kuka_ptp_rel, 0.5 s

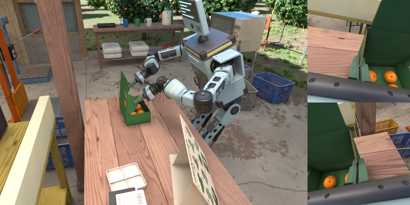R joints 96 28 -83 108 17 -79 78, 617 -71 177, 85 7 -53, 8 -100 1, 3. L joints 95 45 -81 115 20 -69 73, 614 170 176, 84 -8 -53, -10 -99 -2, 2. Torso joints 419. Base. Camera 811 1361 835, -22 -85 -48, -97 25 0

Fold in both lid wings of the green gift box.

R: PTP_REL {A1 -6.70, A2 -4.93, A3 -7.89, A4 0.10, A5 -27.05, A6 -10.61, A7 15.34}
R: GRIP(3.1)
L: PTP_REL {A1 -10.01, A2 -4.35, A3 -4.47, A4 2.38, A5 -31.76, A6 -10.57, A7 17.16}
L: GRIP(3.2)
